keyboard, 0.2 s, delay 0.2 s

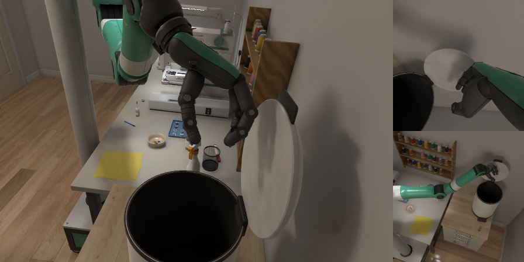R 46 257 375, 1 77 -64, 100 -4 -4, 39, tips 22 29 153, 30 89 154, 6 89 155. Camera 793, 4 56 83, 100 -7 0

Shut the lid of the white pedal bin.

> d20 r40 k1 q2 l1 x12 thumb 0 4 0 index 0 -4 0 middle 0 -5 0
